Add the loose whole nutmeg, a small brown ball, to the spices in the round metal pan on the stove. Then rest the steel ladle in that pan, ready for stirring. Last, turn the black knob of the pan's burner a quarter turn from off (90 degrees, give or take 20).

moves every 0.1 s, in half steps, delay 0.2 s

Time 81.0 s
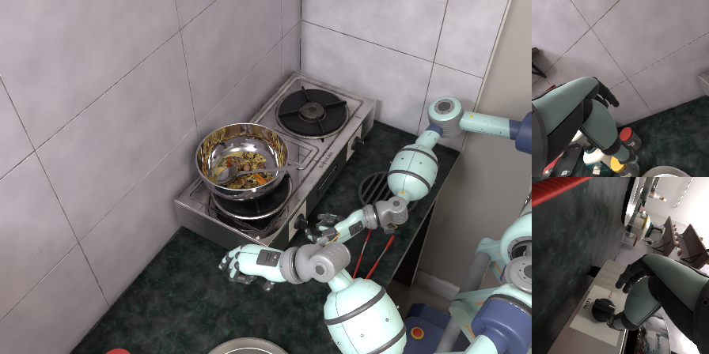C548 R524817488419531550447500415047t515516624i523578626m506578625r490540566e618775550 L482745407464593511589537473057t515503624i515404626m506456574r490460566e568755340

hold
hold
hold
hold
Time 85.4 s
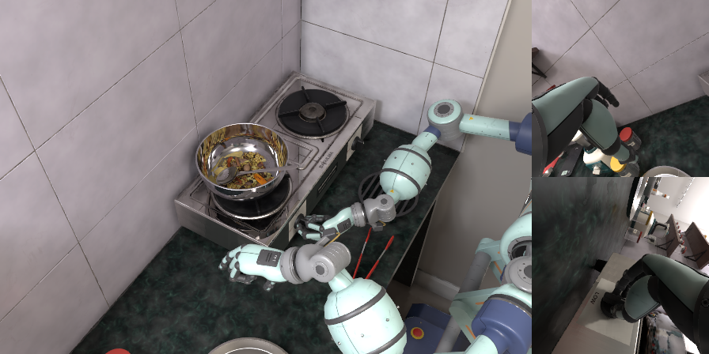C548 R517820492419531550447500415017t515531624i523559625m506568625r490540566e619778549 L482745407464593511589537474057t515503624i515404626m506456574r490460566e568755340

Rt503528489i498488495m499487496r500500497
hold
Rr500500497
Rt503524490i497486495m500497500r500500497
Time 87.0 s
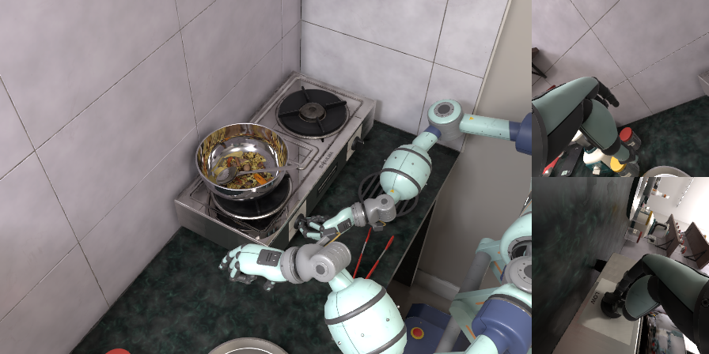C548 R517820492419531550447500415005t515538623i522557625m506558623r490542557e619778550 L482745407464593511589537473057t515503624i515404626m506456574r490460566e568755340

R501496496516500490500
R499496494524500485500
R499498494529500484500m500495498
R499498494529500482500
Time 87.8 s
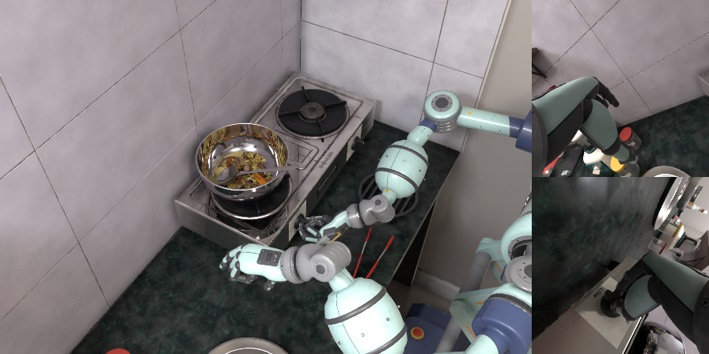C548 R517820492424529559450533420005t518537624i522558626m506556622r490543556e612764543 L482745407464593511589537473057t515503624i515404626m506456574r490460566e568754340

R499498494531500482500e485506466
R501498494531500482500t499533483i499477489m500499500e485508464
R501498496531500480500e487514466
R501498496531500480500e487520464
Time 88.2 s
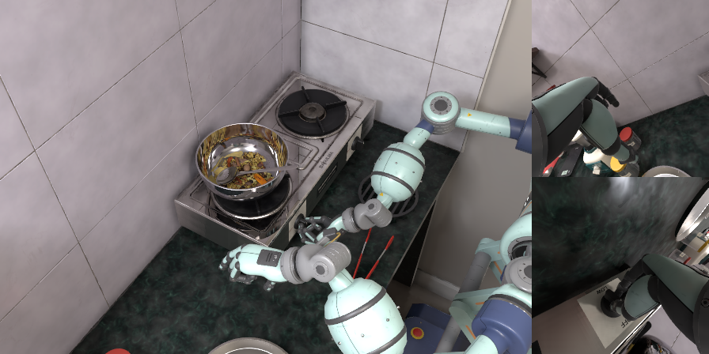C548 R517820492428525565456557430005t518537624i520559625m506556622r490543556e608759536 L482746407464593511589537473057t515503624i515404626m506456574r490460566e568755340

R503500496531500482500e485524460
R502500498531502482500t498532483i495478490m500497499e488520458
R502500498531502482500e488528456
R504500499531500480500e490532458
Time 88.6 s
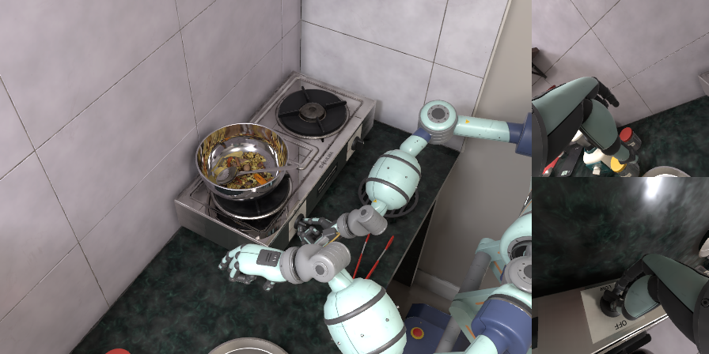C548 R516820491431519570466576445005t517538623i525559626m506557623r490543556e605760529 L482745407464593511589537474057t515503624i515404626m506456574r490460566e568754340

R504498501531500480500i491481492m499495499e493532461
R504498501531502482500e496532459
R504498501531502482500t501531484i492479490m499494498e494532453
R501498496529500482500t503529485i498475488m500493498e495532449
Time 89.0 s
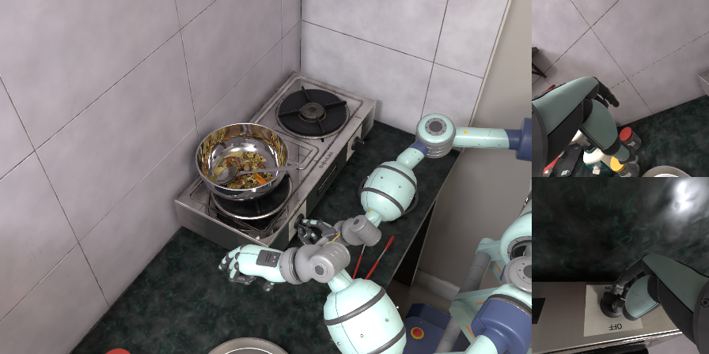C548 R516821491433513574478591464005t514539623i524559626m506560623r490543556e603765521 L482746407464593511589537474057t515503624i515404626m506456574r490460566e568754340

R501500496531500482500e497532447
R502500498530500484500e499534447
R504500499527500483500e501536450
R504498501520500489500t502530484m499496498
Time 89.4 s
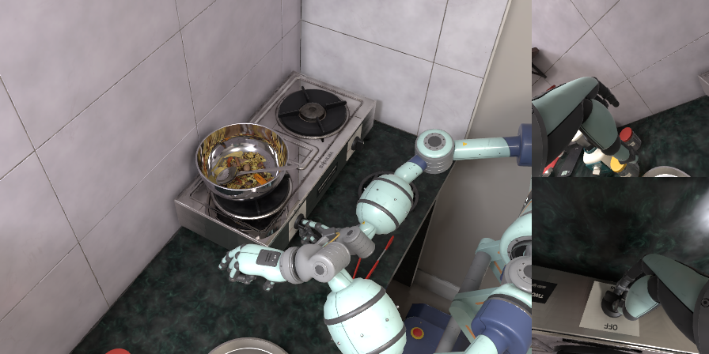C548 R516821491435505576491599486005t515539623i522559626m506558623r490543556e602770512 L482746407464593511589537474057t515503624i515404626m506456574r490460566e568754340

R504498501
R504498501504500499500
hold
hold
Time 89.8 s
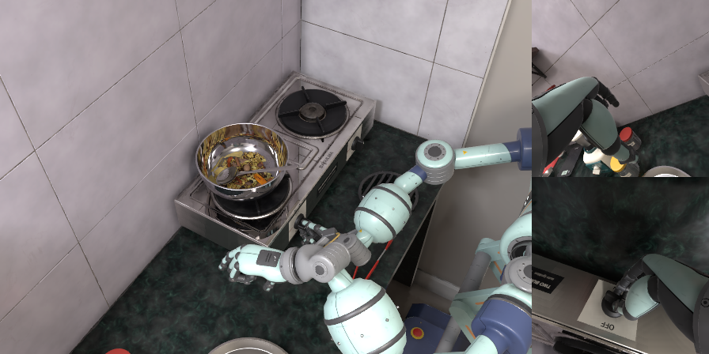C548 R516821491435501576498600497005t515539623i522560626m506558623r490543556e602774506 L482746407464593511589537474057t515503624i515404626m506456574r490460566e568754340

hold
hold
hold
hold
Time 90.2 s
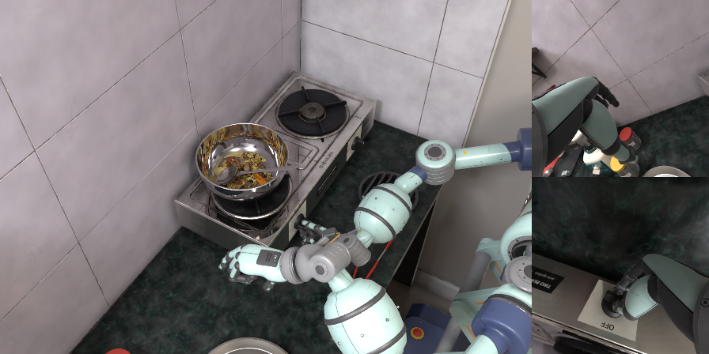C548 R516821491435501576498600497005t514539623i522559626m505558623r490543556e602774506 L482745407464593511589537474057t515503624i515404626m506456574r490460566e568754340

Rm500496500
hold
hold
hold
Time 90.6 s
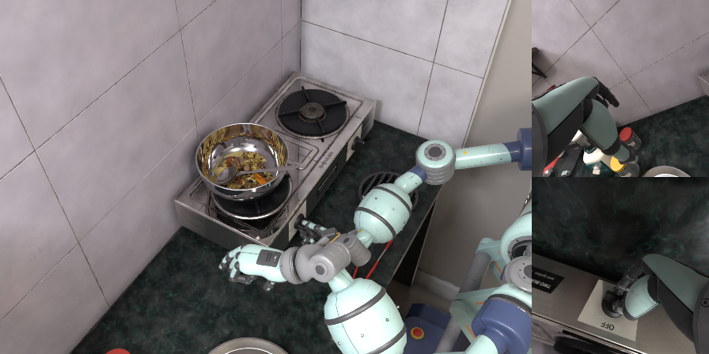C548 R516821491435501576498600497005t514539623i522559626m505558623r490543556e602774506 L482745407464593511589537474057t515503624i515404626m506456574r490460566e568754340

R504496503
hold
hold
hold
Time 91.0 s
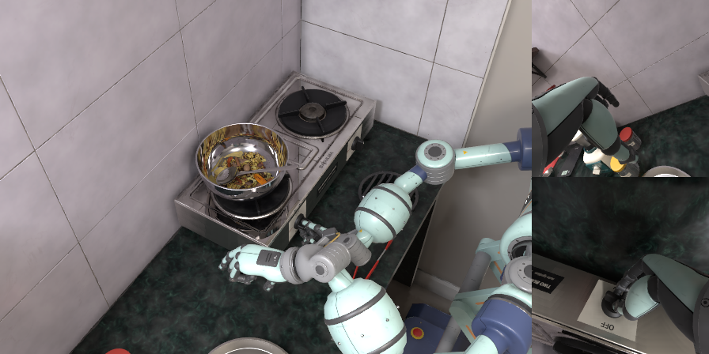C548 R516821491435501576498600497005t514539623i522559626m505558624r490543556e602774506 L482745407464593511589537474057t515503624i515404626m506456574r490460566e568754340

hold
hold
Rt502530485i497474487m500497499
hold
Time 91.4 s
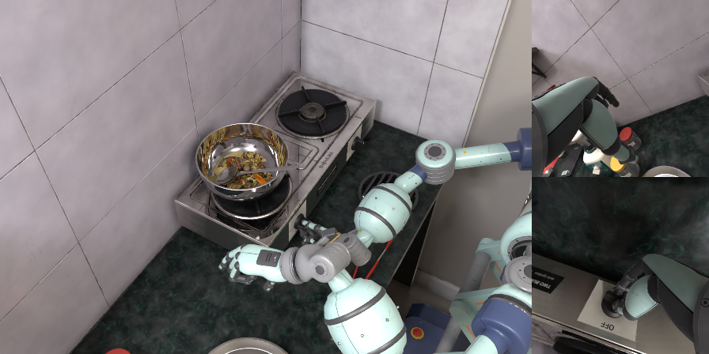C548 R516821491435501576498600497005t514539623i522559626m505558624r490543556e602774506 L482745407464593511589537474057t515503624i515404626m506456574r490460566e568754340

hold
hold
hold
hold
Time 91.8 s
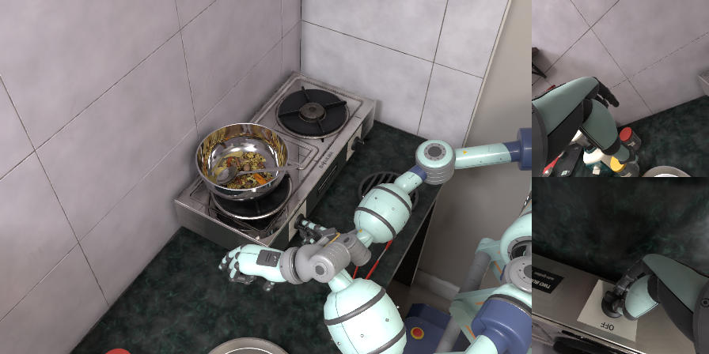C548 R516821491435501576498600497005t514538623i523559626m506558623r490543556e602774506 L482746407464593511589537474057t515503624i515404626m506456574r490460566e568754340

hold
hold
hold
hold
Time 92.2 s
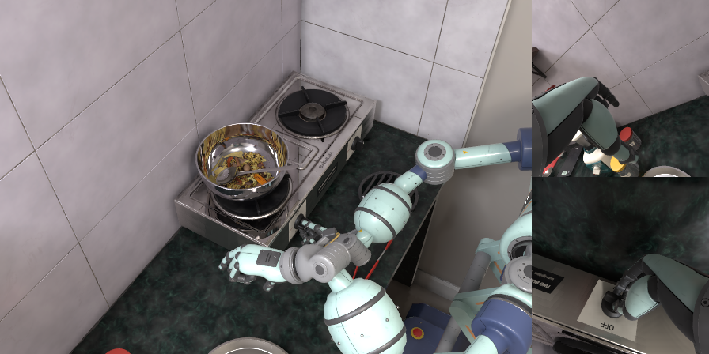C548 R516821491435501576498600497005t514538623i523559626m506558623r490543556e602774506 L482746407464593511589537474057t515503624i515404626m506456574r490460566e568754340

hold
hold
hold
hold
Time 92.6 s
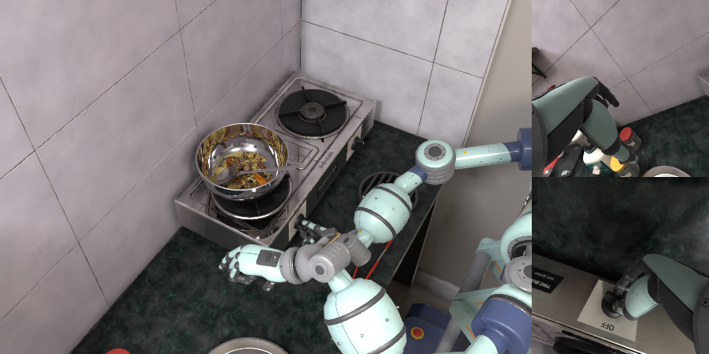C548 R516821491435501576498600497005t514538623i523559626m506558623r490543556e602774506 L482746407464593511589537474057t515503624i515404626m506456574r490460566e568754340

Rm500498500
hold
hold
hold
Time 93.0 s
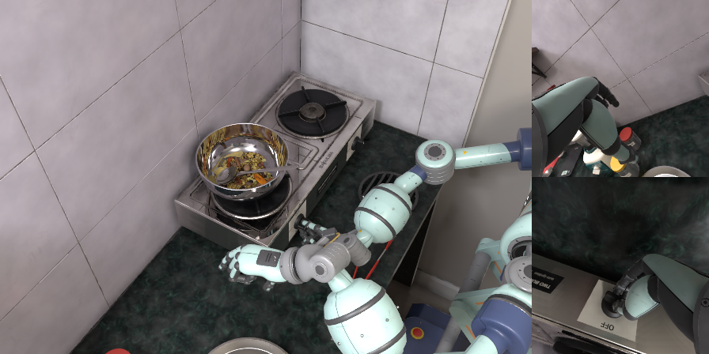C548 R516821491435501576498600497005t514538623i523559626m506558623r490543556e602774506 L482746407464593511589537474057t515503624i515404626m506456574r490460566e568754340

hold
hold
hold
hold
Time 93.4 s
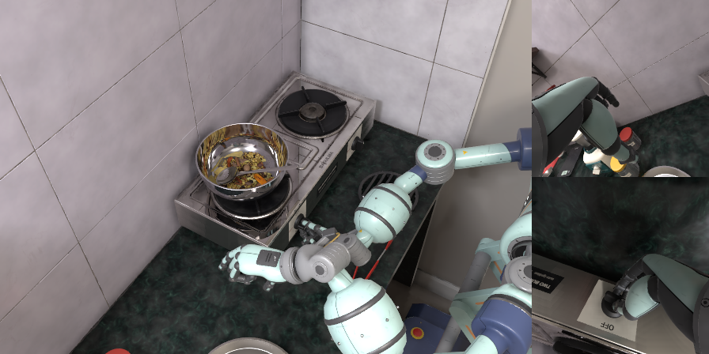C548 R516821491435501576498600497005t514538623i523559626m506558623r490543556e602774506 L482746407464593511589537474057t515503624i515404626m506456574r490460566e568754340

hold
hold
hold
hold
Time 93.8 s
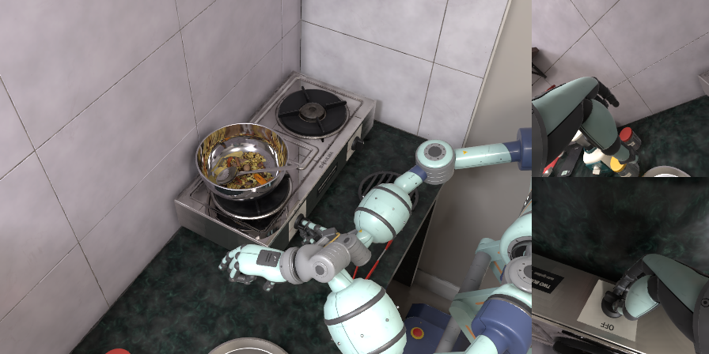C548 R516821491435501576498600497005t514538623i523559626m506558623r490543556e602774506 L482746407464593511589537474057t515503624i515404626m506456574r490460566e568754340

hold
hold
hold
hold
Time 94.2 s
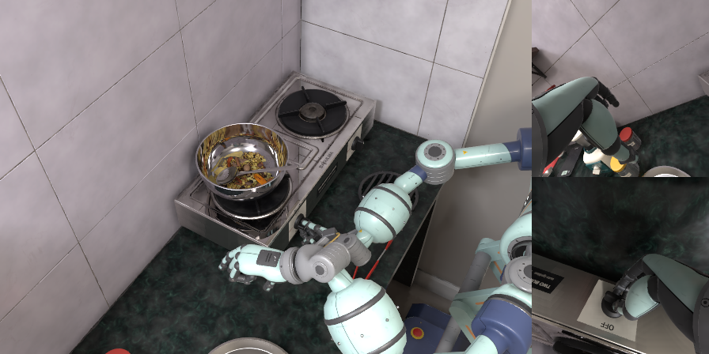C548 R516821491435501576498600497005t514538623i523559626m506558623r490543556e602774506 L482746407464593511589537474057t515503624i515404626m506456574r490460566e568754340

Rt501519492i498483493m500499500
Rt500503499i500497499m500499500
Rt500499500i499500500m500501500
Ri499501500
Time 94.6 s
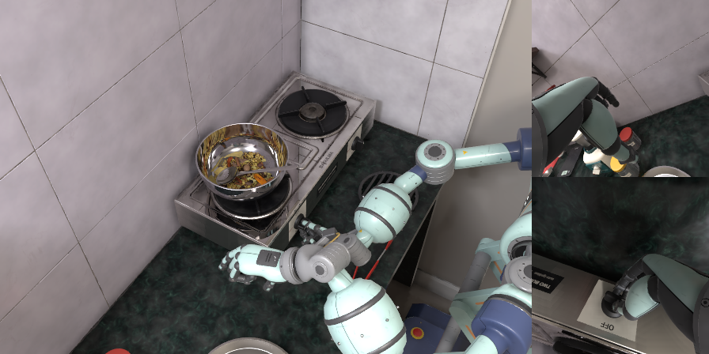C548 R516821491435501576498600497006t514538623i524559626m506559623r490543556e602774506 L482746407464593511589537474057t515503624i515404626m506456574r490460566e568754340

Rt500499500m500501500
Ri500500499m500501500
Rt500496499i500503499m500505500
Rt500491500i500507499m500510501r500498504
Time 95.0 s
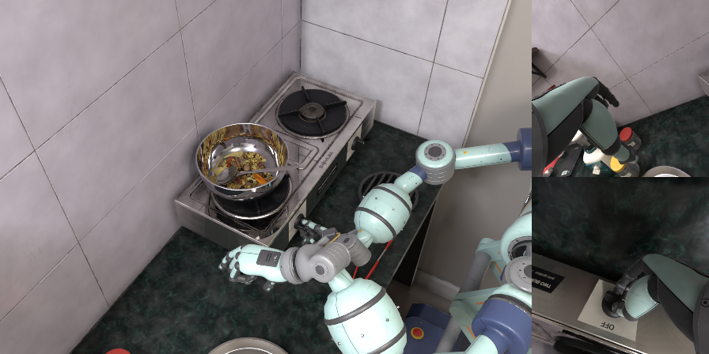C548 R516821491435501576498600497010t514536624i523562626m506560623r490543556e602774506 L482745407464593511589537474057t515503624i515404626m506456574r490460566e568754340

R504498501m500512502r500499505
Rt500494501i500503500m500512503r500499505
R509500495m501510503r500499505
R526500485t501499501i501499500m501501501r500499505e504524501
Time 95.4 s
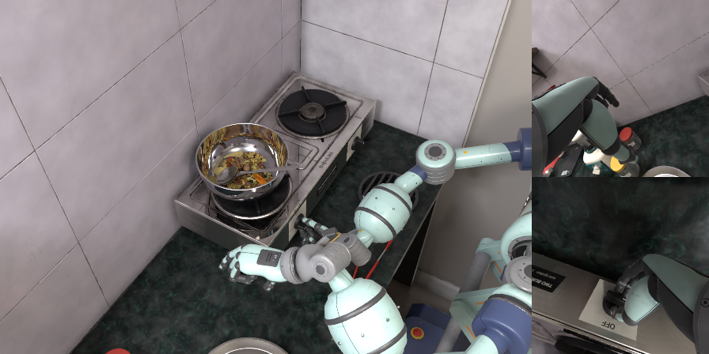C548 R516821491435501576498600497025t514528623i523568625m506569624r490542560e602774506 L482745407464593511589537474057t515503624i515404626m506456574r490460566e568754340

R542498476498500502500m500495500r500499504e509534511
R553492469495500503500m500493499e508536513
R553484469491500505500i500499500m500495499e505516519
R544476472482500512500m500497500
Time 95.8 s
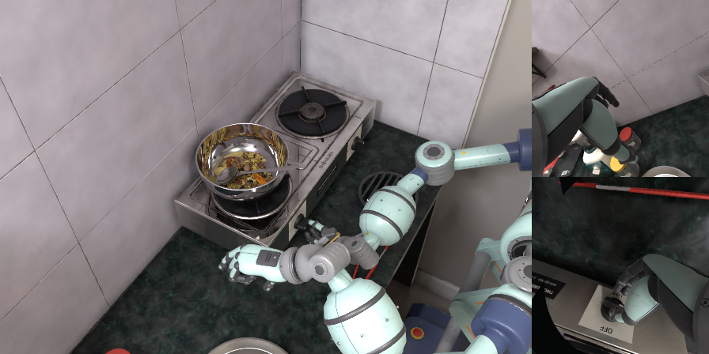C548 R522821488435501576497600496028t515527624i524568625m506571626r490540566e603777508 L482746407464593511589537473057t515503624i515404626m506456574r490460566e568754340

R535468479475500517500
R533468480473500517500
R531466482475502517500
R529468484478502515500
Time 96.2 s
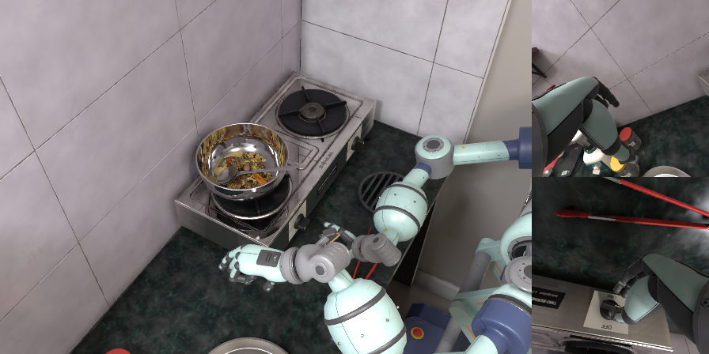C548 R531816482434507575488597481025t515527625i524567625m506567625r490540566e605779515 L482745407464593511589537473057t515503624i515404626m506456574r490460566e568754340

R526472485480500513500
R520478487483500510500
R513484492489500507500
R509492495495500503500
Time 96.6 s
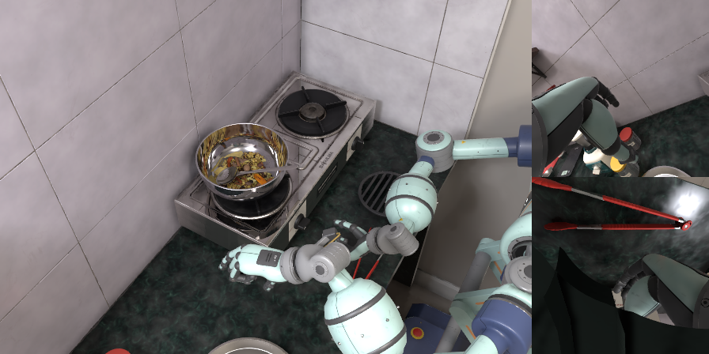C548 R537809479434512574478591465025t515527625i524567625m506567625r490540566e606779521 L482745407464593511589537473057t515503624i515404626m506456574r490460566e568754340

hold
R502500498
hold
hold
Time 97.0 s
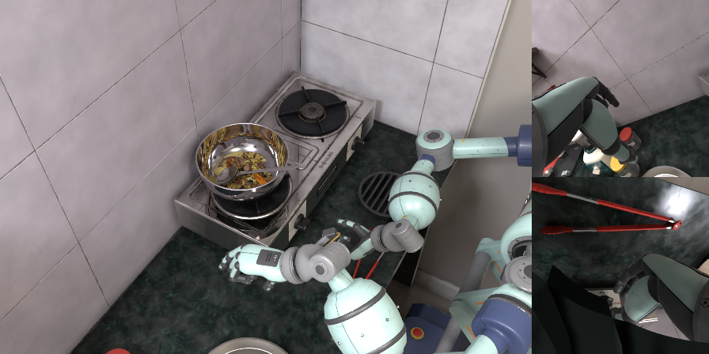C548 R538808478433514573476589461025t515527625i524567625m506567625r490540566e606780523 L482745407464593511589537474057t515503624i515404626m506456574r490460566e568754340

hold
R503500496
hold
hold
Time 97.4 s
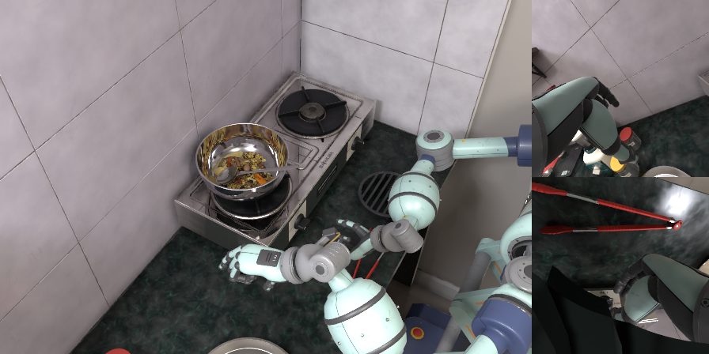C548 R538808478433514573476589461025t515527625i524567625m506567625r490540566e606780523 L482745407464593511589537474057t515503624i515404626m506456574r490460566e568754340

hold
hold
hold
hold
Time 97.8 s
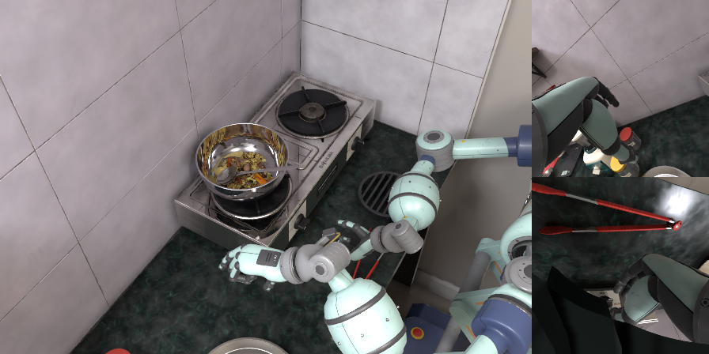C548 R538809478433514573476589461025t515527625i524567625m506567625r490540566e606780522 L482745407464593511589537474057t515503624i515404626m506456574r490460566e568754340

hold
hold
hold
hold
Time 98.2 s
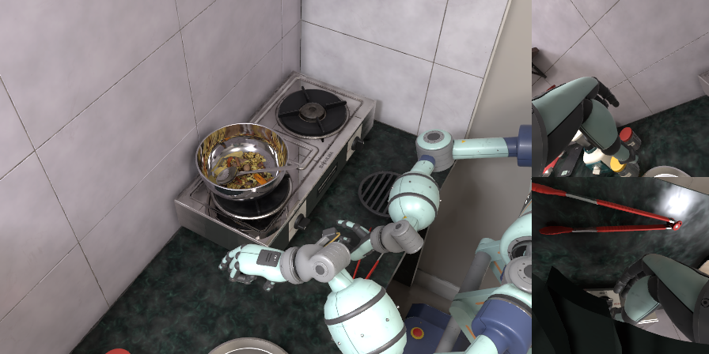C548 R538809478433514573476589461025t515527625i524567625m506567625r490540566e606780522 L482745407464593511589537474057t515503624i515404626m506456574r490460566e568754340

hold
hold
hold
hold
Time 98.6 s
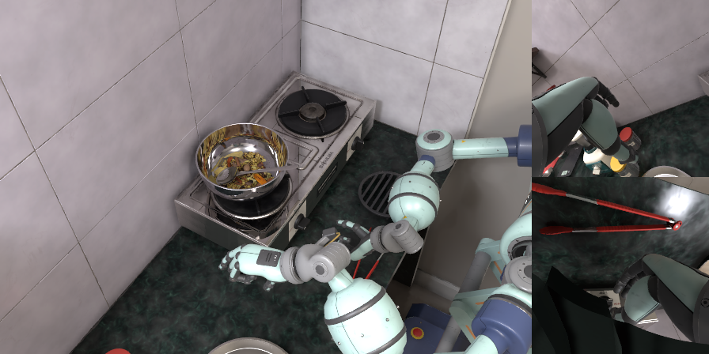C548 R538809478433514573476589461025t515527625i524567625m506567625r490540566e606780522 L482745407464593511589537473057t515503624i515404626m506456574r490460566e568754340

hold
hold
hold
hold
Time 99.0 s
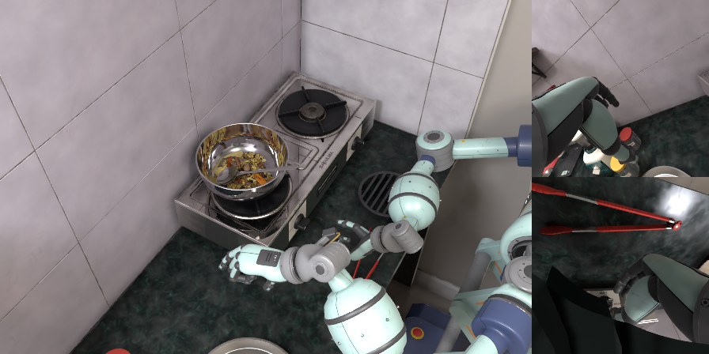C548 R538809478433514573476589461025t515527625i524567625m506567625r490540566e606780522 L482745407464593511589537473057t515503624i515404626m506456574r490460566e568754340

hold
hold
hold
hold
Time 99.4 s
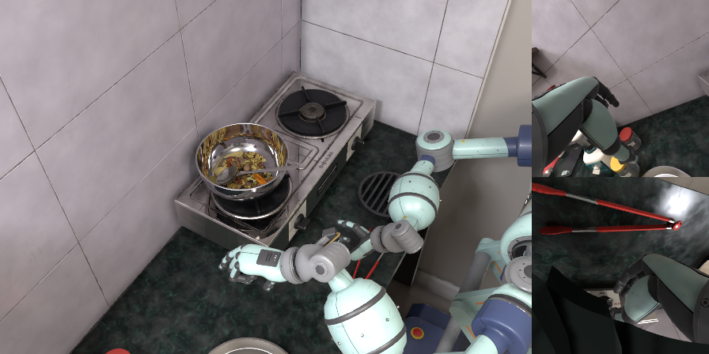C548 R538809478433514573476589461025t515527625i524567625m506567625r490540566e606780522 L482745407464593511589537474057t515503624i515404626m506456574r490460566e568754340

hold
hold
hold
hold
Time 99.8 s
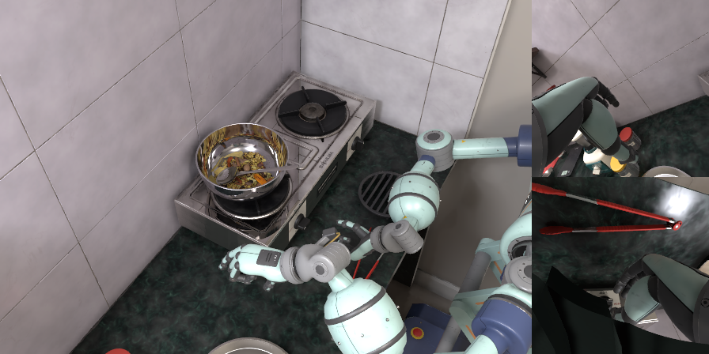C548 R538809478433514573476589461025t515527625i524567625m506567625r490540566e606780522 L482745407464593511589537474057t515503624i515404626m506456574r490460566e568754340

hold
hold
hold
hold
